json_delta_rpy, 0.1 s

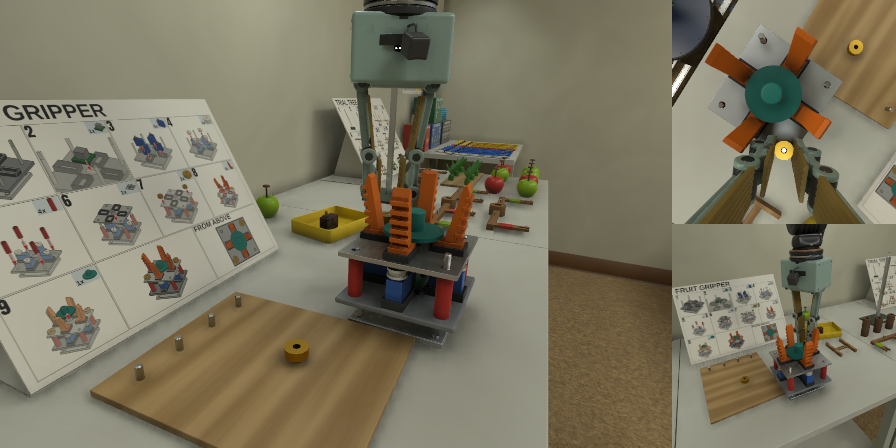R 700 -425 129, 0 0 -100, 100 2 0, 24. Base. Camera 758 120 278, 3 -95 -31, -100 -3 2

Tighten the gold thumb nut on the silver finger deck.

{"arm": {"rotation": {"roll": 0.0, "pitch": 0.0, "yaw": -8.9}, "grip": 0.00}}
